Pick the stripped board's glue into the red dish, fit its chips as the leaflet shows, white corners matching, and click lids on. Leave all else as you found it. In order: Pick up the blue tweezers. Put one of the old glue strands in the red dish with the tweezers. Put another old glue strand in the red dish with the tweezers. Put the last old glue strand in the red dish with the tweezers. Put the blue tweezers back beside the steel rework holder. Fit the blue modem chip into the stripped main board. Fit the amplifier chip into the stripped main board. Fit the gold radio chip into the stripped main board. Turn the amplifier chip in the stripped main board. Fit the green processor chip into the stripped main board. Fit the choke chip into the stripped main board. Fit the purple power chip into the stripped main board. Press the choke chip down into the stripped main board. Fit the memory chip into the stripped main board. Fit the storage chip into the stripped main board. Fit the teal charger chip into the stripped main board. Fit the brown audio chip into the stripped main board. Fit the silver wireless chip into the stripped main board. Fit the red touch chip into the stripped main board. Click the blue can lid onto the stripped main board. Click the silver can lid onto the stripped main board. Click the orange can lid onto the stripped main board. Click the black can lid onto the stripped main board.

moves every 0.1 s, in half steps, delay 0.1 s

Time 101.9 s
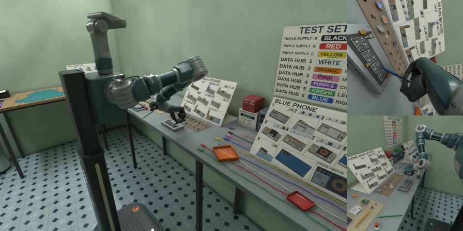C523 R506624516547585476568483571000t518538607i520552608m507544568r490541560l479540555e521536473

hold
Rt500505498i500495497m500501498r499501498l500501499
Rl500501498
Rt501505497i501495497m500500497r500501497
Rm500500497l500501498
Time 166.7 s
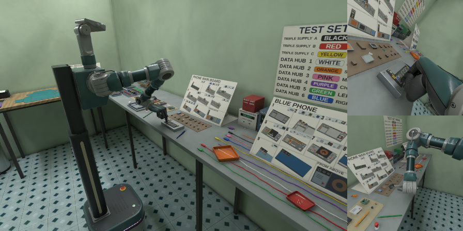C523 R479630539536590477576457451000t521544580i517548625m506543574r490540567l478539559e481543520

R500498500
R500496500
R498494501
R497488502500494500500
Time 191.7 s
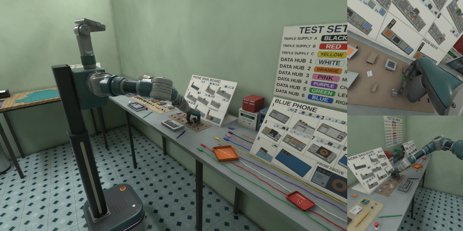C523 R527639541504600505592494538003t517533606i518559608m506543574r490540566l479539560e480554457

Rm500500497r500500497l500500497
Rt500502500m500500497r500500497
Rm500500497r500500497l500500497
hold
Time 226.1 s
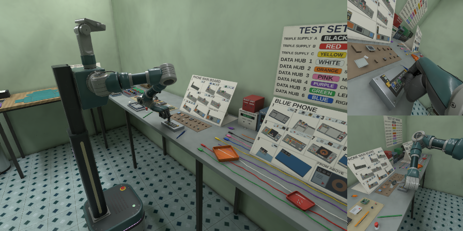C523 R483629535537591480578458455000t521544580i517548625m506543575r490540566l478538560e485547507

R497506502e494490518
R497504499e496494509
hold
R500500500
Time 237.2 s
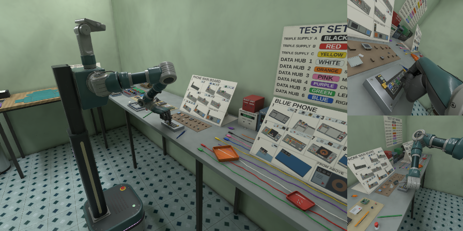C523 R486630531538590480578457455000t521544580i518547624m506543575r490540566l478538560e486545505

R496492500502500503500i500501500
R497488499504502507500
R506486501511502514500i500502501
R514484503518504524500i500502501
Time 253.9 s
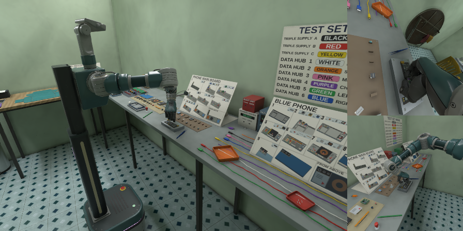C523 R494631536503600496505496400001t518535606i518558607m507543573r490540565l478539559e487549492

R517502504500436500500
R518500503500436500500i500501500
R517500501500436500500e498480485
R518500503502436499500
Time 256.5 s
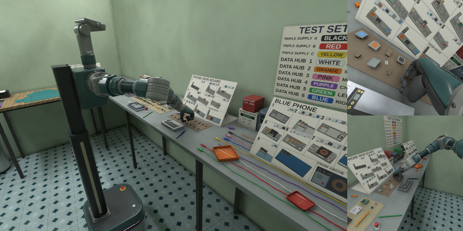C523 R515636540503600505584494554000t518536607i518559608m507543574r490540566l478539559e477553451

R495510503
R496508500500502500500
R497506499
hold
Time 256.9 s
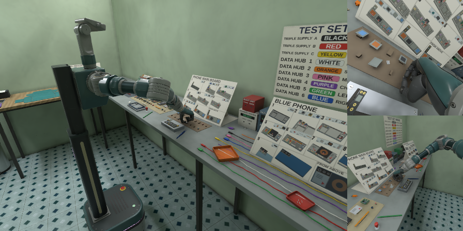C523 R515638541503600505585495553000t518536606i518559608m507543574r490540566l478539559e478553451

hold
Rt499501500i500498500
Rt499503500i500495500
Rt500499500i500500501
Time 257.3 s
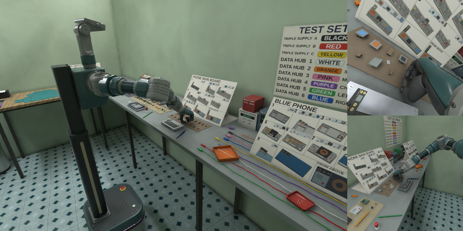C523 R515638541503600505585495552000t518536606i518558608m507543574r490540566l478539559e478554452

Rt501500500i500500499m500500499r500500499l501501499
R497504499i500500499m500500498r500500498
Rt500501500l500501498
Ri500499500m500500498r500500498
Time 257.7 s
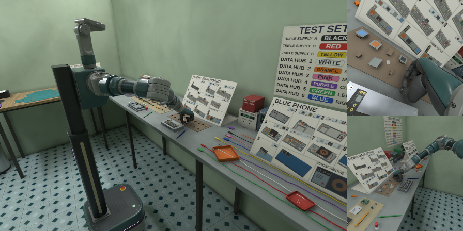C523 R515638541503600505585495552000t518536606i518558607m507543573r490540565l479540559e478554452

R497496499
R497490499
R498482501
R498478501502502499500
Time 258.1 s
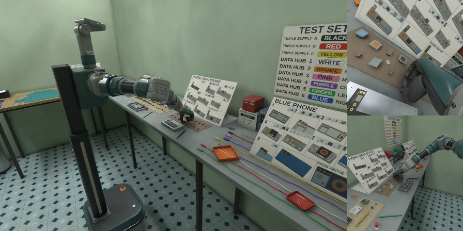C523 R515637540503600505585495552000t517536606i518558608m507543571r490540564l478540557e477553451

R497482499
hold
hold
R497500502
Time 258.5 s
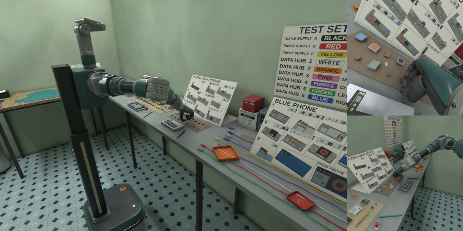C523 R515634540503600506585494552000t517536606i518558608m507543571r490540564l478540557e477553450

hold
R496494500
R493482497
R476478489500498500500
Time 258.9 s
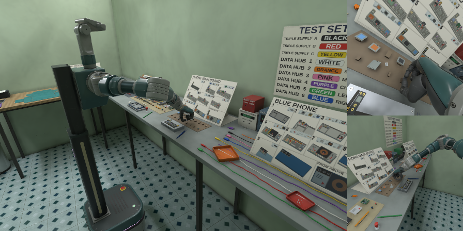C523 R515634540503600506585494552000t517536606i518558608m507543571r490540564l478540557e477552450

R445484473
R421494460499498498500
R410498455497496499500
R421500460
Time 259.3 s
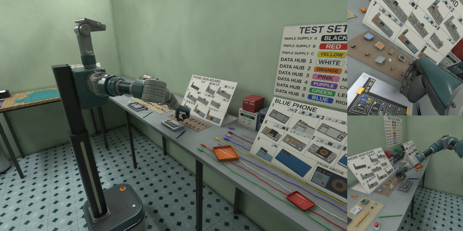C523 R504631534504600505585494553000t517536606i518558608m507543571r490540564l478540557e470554440

R439502470
R460506480
R478510490
R491510496
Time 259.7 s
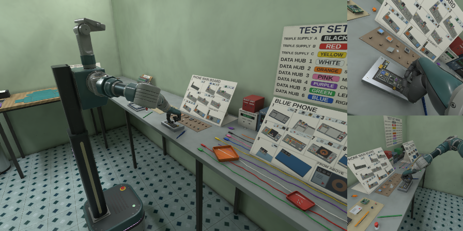C523 R493632528504600505584494554000t517536606i518558608m507543571r490540564l478540557e466555435

hold
hold
hold
hold
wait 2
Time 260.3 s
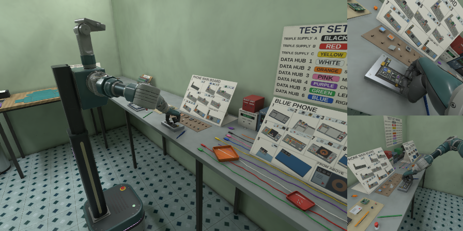C523 R492633528503600504584495554000t517536606i518558608m507543571r490540564l478540557e466555435

hold
R498502501499498498500
R498504501
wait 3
Rt500499500i500501500
Rt500498500i500502500
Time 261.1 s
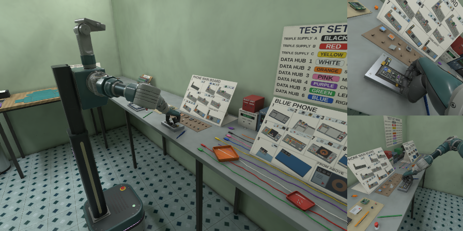C523 R492634528504600504583495555000t517536606i518558608m507543571r490540564l478540557e467555435

Rt500497500i500503500
Rt500497500i499503500m500500501r500500501l500500501
Rm500500502r500500502
hold
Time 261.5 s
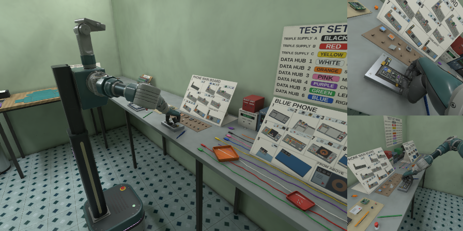C523 R492634528504600504583495555005t517533606i518561608m507543572r490540564l478540558e467555435

Ri500501500m500500502l501500501
hold
R497498499
R497492499l500499501
R498484497
R499486498
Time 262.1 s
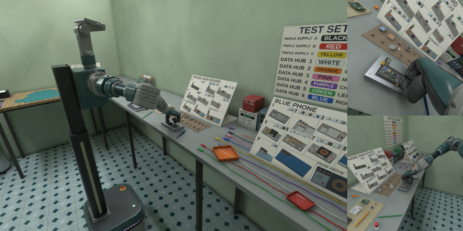C523 R492633528504600504584494555006t517532606i518562608m507543574r490540566l479539559e466555434

hold
hold
hold
hold
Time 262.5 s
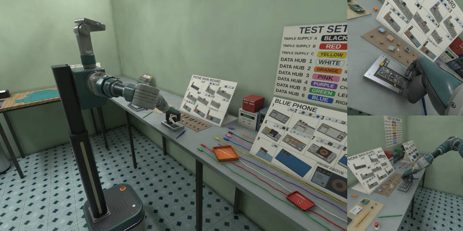C523 R493632528504600504583494555006t517532606i518562608m507543574r490540566l479539560e466555434

R507498496t500505500i500495500
R522496493
R548496486
R573500478502498499500t500499499i500499499
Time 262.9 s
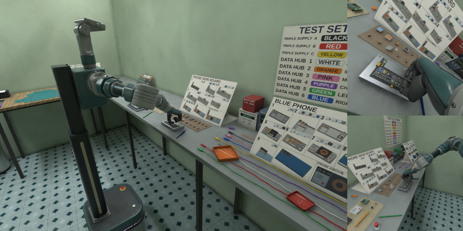C523 R496631527504600504583495555000t517536606i518558608m507543574r490540566l479539560e465555434

R593504472t500499499i500499499m500500498r500500498l500501498
R603504469t500501500i500499500m499500500r500500501l501500500
R604502470500498500500t500499500i500498500r499500500
R600502471t500501501i500499501r500500501l500500501
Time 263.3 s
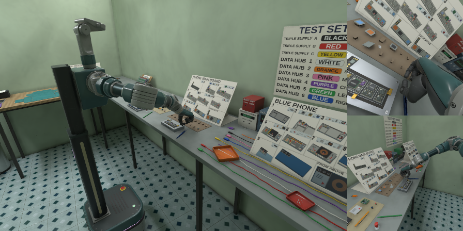C523 R518632520503600505583495556000t517536606i518557608m506543573r490540566l479539559e465554433

R583504474502500499500t500501500i500499500
R563506480502500499500i500498499m500501498r500501498l500500498
R533512489t500499500i500499500m500501501r500500501l501500500
R514516496t500500501i500501500r500500501
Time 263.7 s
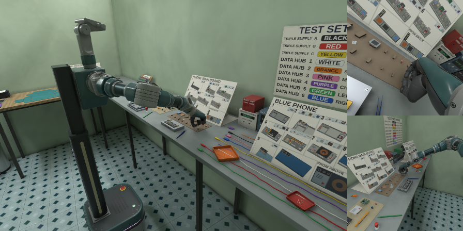C523 R532634516503600505582494557000t517537606i519556607m506543572r490541565l479539559e467554436

Rm500500502l500500501
R498504501t500501500
hold
hold
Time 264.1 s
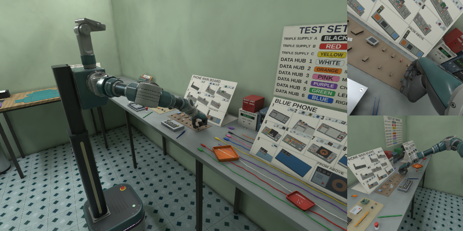C523 R532636516503600505582494556000t517537606i519557608m506543574r490540566l479539560e468554437

R496498500
hold
hold
Rt500498500i500502500
hold
Rt500501500i500499500
Rt500501500
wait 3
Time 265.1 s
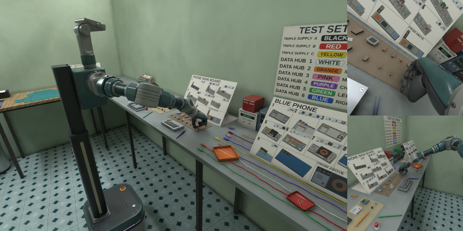C523 R532636516503600505582494556000t517536606i519558608m506543574r490540566l479539560e468554436

hold
Rt500498500i500502500
hold
Rt500499500i500499500
Rt500502499i500496499m500500498r500500498l500500498
Rt500501500i500499500m500500499r499500500l501500500
Rt500503499i500499499m500500498r500500498l500500499
Rt500499500m500500501r500500501l500500501
Rt500501499i500498499m500500499r500500499l500500499
Rm500500498r500501498l500501498
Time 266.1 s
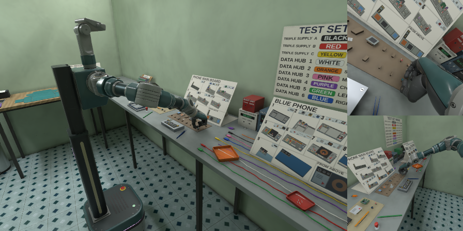C523 R532636516503600505582494556000t517537605i519556607m506543573r490540565l479539559e468554436

Rm500500497r500500497
Ri500499500m500500497r500500497l501501498
Rt500500501i500502501m500500502r500500502l501499503
Rm500499503r500500502l500499503
hold
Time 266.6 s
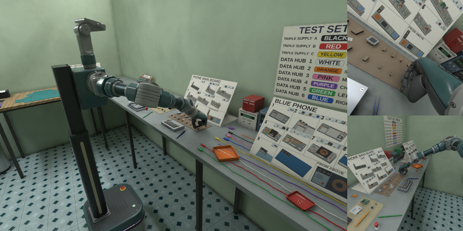C523 R532636516503600505582494556000t518537606i519556607m506543572r490540564l479539559e468554436

R497502502m500500502r500500502l500500501
R495508503500498500500
R495510503m500501501
R494510501
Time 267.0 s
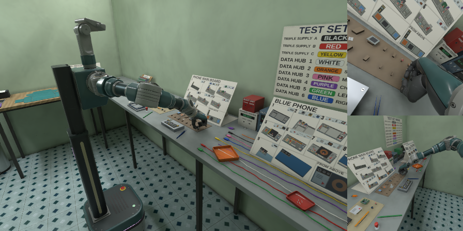C523 R532637516503600505582494557000t518537606i519557607m506543574r490540566l479539560e468555437

R496506500
hold
Rt500500501
hold
